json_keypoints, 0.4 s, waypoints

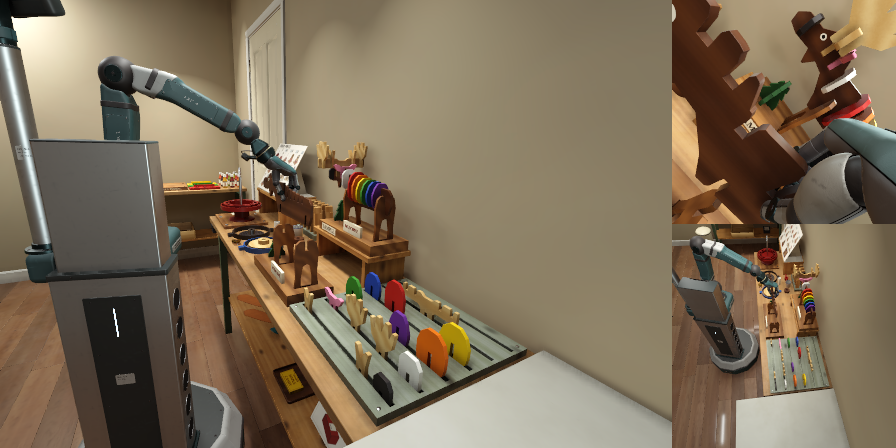R 77 -456 1055, -20 -7 -98, 30 -96 0, 4, tips 16 37 125, 24 55 126, 7 56 125. Base. Camera -998 -386 1254, 94 -21 -26, -21 -98 3
{"arm": {"points": [100.9, -447.7, 1172.4, 73.5, -444.3, 1055.0, 80.6, -467.1, 1055.1], "thumb": [15.5, 36.8, 124.6], "index": [23.9, 55.1, 125.9], "middle": [6.7, 56.4, 125.0]}, "base": [0.0, 0.0, 0.000]}

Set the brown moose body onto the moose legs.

{"arm": {"points": [72.5, -449.6, 1146.4, 45.6, -447.8, 1029.0, 50.3, -467.2, 1029.4], "thumb": [18.9, 54.0, 118.5], "index": [21.6, 45.0, 121.9], "middle": [5.6, 49.6, 121.5]}, "base": [0.1, 0.0, 0.000]}
